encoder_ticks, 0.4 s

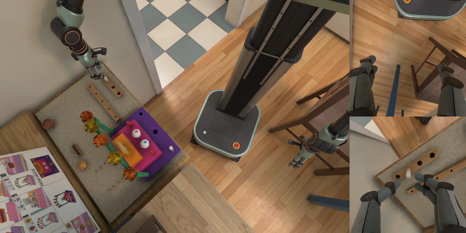R joints -32 62 71 74 -51 -59, 229 -639 894, 0 0 -100, 80 60 0, 28, tips 0 -23 146, 12 22 147, -12 21 146. L joints -7 6 28 -2 -24 2, 144 333 625, -3 12 -99, -100 1 4, 126, tips 0 75 145, 12 -74 147, -12 -74 147. Torso joints 930. Base. Camera 471 -112 1592, -25 -18 -95, -41 91 -7
1688,2749,2851,2894,1471,1382,28,0,-23,146,12,22,147,-12,21,146,1974,2120,2367,2025,1780,2069,126,0,75,145,12,-74,147,-12,-74,147,930,0,0,2048

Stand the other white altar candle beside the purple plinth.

1794,2657,2742,2827,1441,1298,29,0,-23,146,12,23,147,-12,22,147,1974,2120,2366,2025,1780,2068,126,0,75,145,12,-74,147,-12,-74,147,930,0,0,2048
